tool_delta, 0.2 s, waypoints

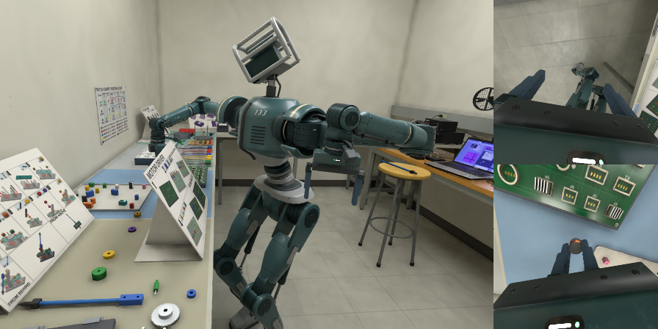R -417 416 1283, 0 100 0, 60 0 -80, 22. L 232 276 651, -1 100 0, -97 -1 23, 110. Base. Camera 500, 1 29 96, 100 -5 0

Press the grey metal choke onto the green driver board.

R556465501500500501491 L500500500 B500500500
